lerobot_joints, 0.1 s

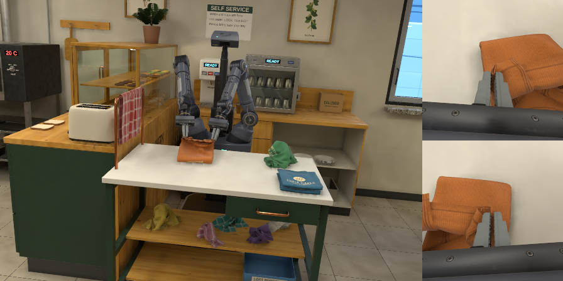R joints -49 14 -42 128 -47 3 34, 466 -143 901, 65 19 -74, 28 -96 0, 5. L joints -81 37 -58 123 3 5 16, 457 23 898, 65 -14 -74, -20 -98 0, 5. Torso joints 406. Base. Camera 2495 270 1452, -96 -12 -27, -14 99 6
{"right_j1.pos": -49.2, "right_j2.pos": 13.5, "right_j3.pos": -41.8, "right_j4.pos": 128.5, "right_j5.pos": -47.2, "right_j6.pos": 3.5, "right_j7.pos": 34.0, "right_grip.pos": 4, "left_j1.pos": -81.4, "left_j2.pos": 36.8, "left_j3.pos": -57.9, "left_j4.pos": 123.2, "left_j5.pos": 3.3, "left_j6.pos": 4.5, "left_j7.pos": 15.8, "left_grip.pos": 5, "t1.pos": 405.8, "forward.pos": 0.0, "left.pos": 0.0, "turn_left.pos": 0.0}

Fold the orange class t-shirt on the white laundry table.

{"right_j1.pos": -60.1, "right_j2.pos": 17.9, "right_j3.pos": -55.7, "right_j4.pos": 132.9, "right_j5.pos": -48.4, "right_j6.pos": -4.1, "right_j7.pos": 37.2, "right_grip.pos": 0, "left_j1.pos": -82.7, "left_j2.pos": 38.9, "left_j3.pos": -57.3, "left_j4.pos": 127.0, "left_j5.pos": 4.8, "left_j6.pos": 0.5, "left_j7.pos": 17.3, "left_grip.pos": 6, "t1.pos": 405.8, "forward.pos": 0.1, "left.pos": -0.1, "turn_left.pos": 0.0}
